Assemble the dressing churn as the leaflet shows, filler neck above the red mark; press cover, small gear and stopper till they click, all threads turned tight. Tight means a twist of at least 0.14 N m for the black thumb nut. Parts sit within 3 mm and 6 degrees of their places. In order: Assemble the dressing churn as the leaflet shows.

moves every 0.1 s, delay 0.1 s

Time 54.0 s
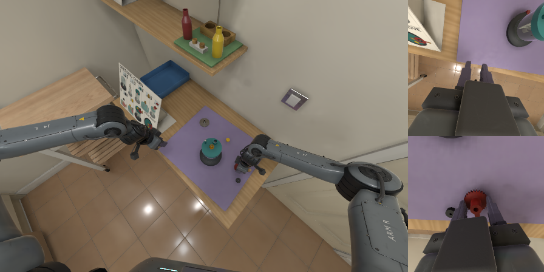C564 R551702295500600500546500589047e606597260 L449659318521595523574500433024e371568273

R500500500500500500460
R500500500500500500460
hold
hold
R500500500500500500464
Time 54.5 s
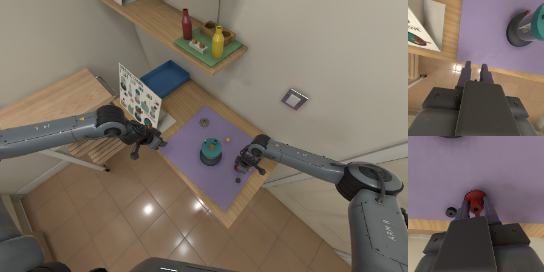C564 R551702295500600500546500589029e606597260 L449659318521595523574500433024e371568273

hold
hold
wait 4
R499490500500495500500
R499478501500489500500
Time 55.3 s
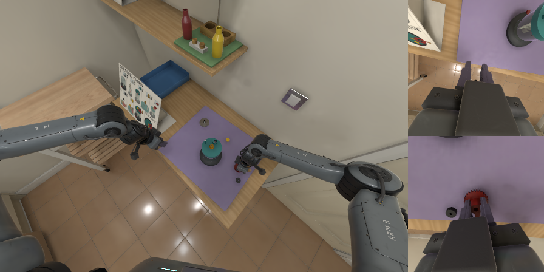C564 R551700295500600500543500590023e606596260 L449659318521595523574500433024e371568273

R498464502500483500500e505476505
R496455502500477500500e504469507
R493452504500470499500
R488455506500466499500e494466512
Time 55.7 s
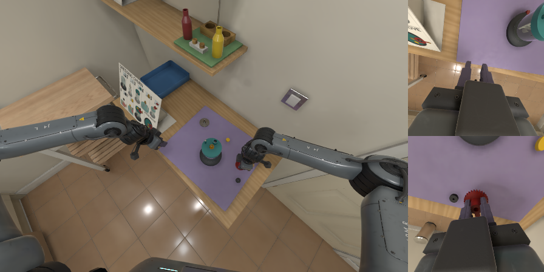C564 R550685296500600500517500599023e608588262 L449659318521595523574500433024e371568273

R482465509499464500500e487466515
R479475511499463500500e480474517
R477481512500463500500e478482516
R476484512500463500500
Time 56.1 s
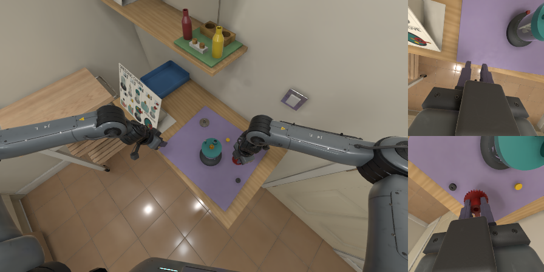C564 R542671300500600500462500592023e603574268 L449659318521595523574500433024e371568273

R476485513500464500500
R475485512500464500500e474479513
R475484512501463500500e471472512
R476484513501463500500e472477510
